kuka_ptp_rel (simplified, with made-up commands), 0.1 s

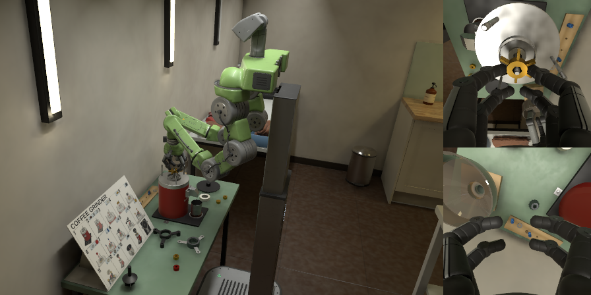R joints 0 -17 58 66 129 136 8, 473 -198 920, 0 0 -100, -50 86 0, 34, tips 19 -25 131, 18 25 131, -18 25 130, -18 -25 130. L joints -27 -23 56 87 131 148 -26, 385 -12 975, 1 -21 -98, 100 4 0, 27, tips 19 21 147, 18 -22 146, -18 -11 145, -18 12 145. Torso joints 794. Base. Camera -216 1537 1811, 21 -89 -40, -96 -26 7

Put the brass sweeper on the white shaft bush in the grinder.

R: GRIP(34.7)
L: PTP_REL {A1 -0.01, A2 0.09, A3 -0.15, A4 0.01, A5 0.08, A6 -0.10, A7 0.09}
L: GRIP(11.9)
